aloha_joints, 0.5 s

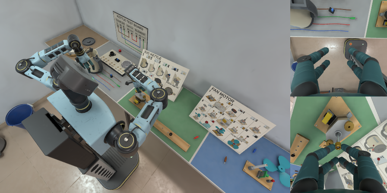R joints 90 -3 -101 77 75 -91 36, 482 40 145, 25 -25 -93, 71 71 0, 11, tips 19 -14 131, 19 13 131, -19 7 129, -19 -7 129. L joints 98 111 -79 134 -78 100 -65, 293 401 271, 7 -5 -100, 2 -100 5, 46, tips 19 31 131, 19 -31 131, -19 -31 131, -19 31 131. Torso joints 686. Base. Camera -11 -386 1020, 43 35 -83, 66 -76 2
[1.706, 1.942, -1.385, 2.335, -1.367, 1.746, -1.138, 0.41, 0.019, 0.031, 0.131, 0.019, -0.031, 0.131, -0.019, -0.031, 0.131, -0.019, 0.031, 0.131, 1.565, -0.046, -1.759, 1.346, 1.308, -1.594, 0.632, 0.10, 0.019, -0.014, 0.131, 0.019, 0.013, 0.131, -0.019, 0.007, 0.129, -0.019, -0.007, 0.129, 0.686, 0.000, 0.000, 0.000]

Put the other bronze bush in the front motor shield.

[1.700, 1.943, -1.382, 2.336, -1.367, 1.742, -1.138, 0.41, 0.019, 0.031, 0.131, 0.019, -0.031, 0.131, -0.019, -0.031, 0.131, -0.019, 0.031, 0.131, 1.503, -0.076, -1.854, 1.293, 1.278, -1.492, 0.651, 0.00, 0.019, -0.009, 0.129, 0.019, 0.003, 0.128, -0.019, 0.004, 0.128, -0.019, -0.004, 0.128, 0.686, 0.000, 0.000, 0.000]
